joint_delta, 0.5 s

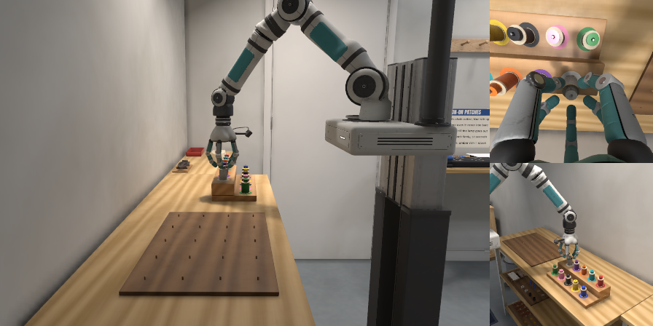R joints 27 37 105 0 38 -66, 525 -241 135, 0 0 -100, 78 63 0, 44, tips 0 -30 146, 29 -9 146, 17 24 146, -18 24 146, -28 -10 146. Torso joints 808. Base. Camera 455 1190 396, -1 -98 -18, -100 1 1

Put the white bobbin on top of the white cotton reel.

R533370606500524467501t500500500i501500500m499500500r500500500l500500500 B500500500
